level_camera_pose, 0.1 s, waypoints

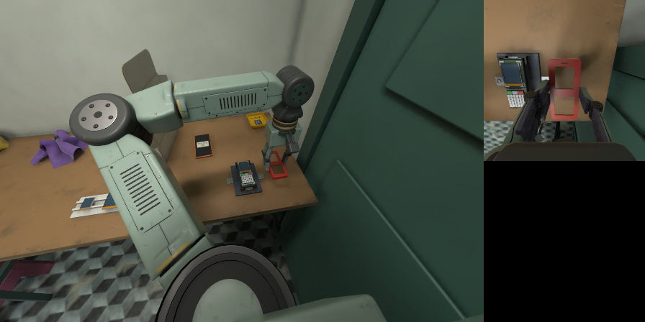R 111 396 360, 0 100 1, 98 0 18, 50. Base. Camera 470, 0 74 67, 100 0 0
R528599340500600501598500518050 B500500500

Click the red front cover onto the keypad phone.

R521597338500600500598500518040
